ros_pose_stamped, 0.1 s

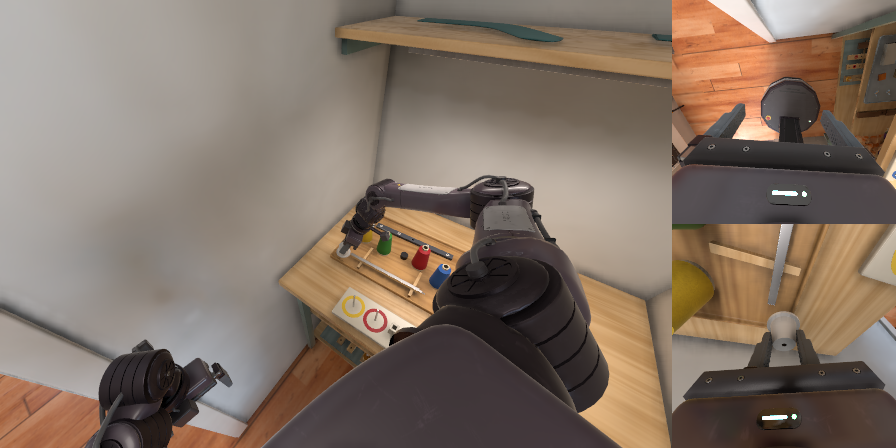R 503 -465 904, 32 19 -93, -52 85 0, 34. L 366 84 981, 0 0 -100, 0 -100 0, 110. Base. Head -43 45. Camera 115 -59 1585, 51 -48 -71, -68 -73 0
right_pose: {position: {x: 0.5032, y: -0.4649, z: 0.9045}, orientation: {x: -0.266, y: 0.945, z: 0.049, w: 0.182}}
right_gripper: {position: 0.0341}
left_pose: {position: {x: 0.3661, y: 0.0838, z: 0.9813}, orientation: {x: -1.000, y: 0.000, z: 0.001, w: 0.001}}
left_gripper: {position: 0.1100}
base: {forward: 0.0000, left: 0.0000, turn_left: 0.000}
head: {pan: -0.751, tilt: 0.787}

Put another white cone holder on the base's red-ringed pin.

right_pose: {position: {x: 0.4582, y: -0.4482, z: 0.9249}, orientation: {x: -0.331, y: 0.926, z: 0.060, w: 0.174}}
right_gripper: {position: 0.0242}
left_pose: {position: {x: 0.3655, y: 0.0839, z: 0.9816}, orientation: {x: -1.000, y: 0.000, z: 0.000, w: 0.000}}
base: {forward: 0.0000, left: 0.0002, turn_left: 0.000}
head: {pan: -0.749, tilt: 0.785}
